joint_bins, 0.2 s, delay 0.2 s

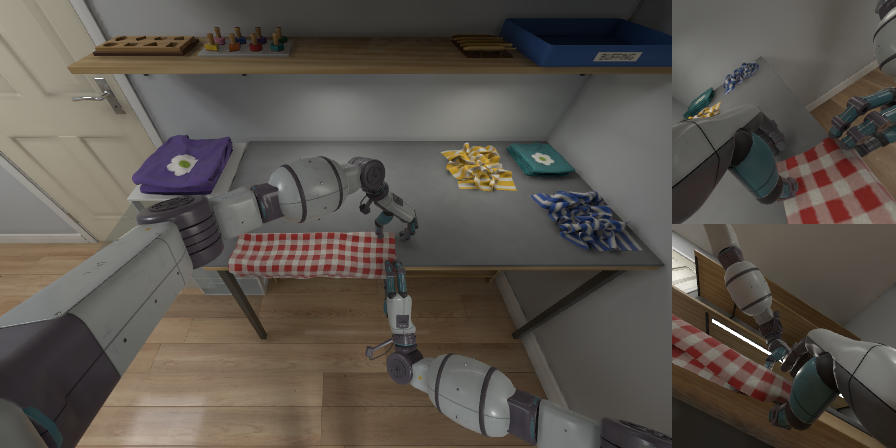R joints 30 38 -70 86 -108 -83 137, 581 -163 781, 100 5 -7, 7 0 100, 64, tips 21 16 153, 30 100 155, 6 101 155. L joints 80 12 -82 70 88 -56 -43, 698 -182 828, -1 4 -100, 4 100 4, 50, tips 21 -23 153, 30 -93 155, 6 -94 154. Torso joints 522. Base. Head 0 49. Camera 162 0 1494, 66 0 -75, 0 -100 0

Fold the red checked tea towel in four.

130 126 129 125 129 130 130 136 128 128 128 128 128 128 128 128 128 128 128 128 129 127 128 128 108 128 128 128 128 128 128 128 128 128 128 128 128 128 128 128
